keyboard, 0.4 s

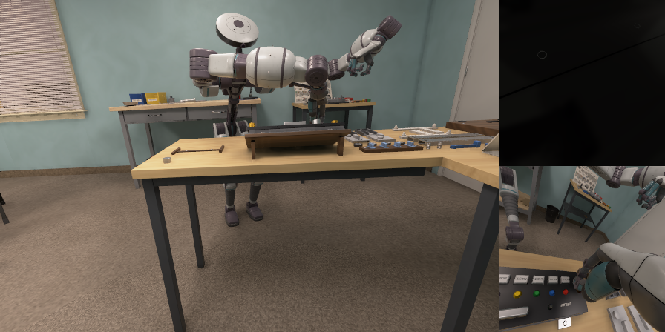R 289 155 1004, 1 100 3, 51 -3 86, 0, tips 36 61 146, 34 72 155, 8 72 155. L 599 -50 1310, 0 100 1, 100 0 -2, 4, tips 25 -41 134, 26 -75 135, 9 -54 93. Base. Camera 969, -2 31 95, 100 5 0

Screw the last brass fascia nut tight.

R> a1 e23
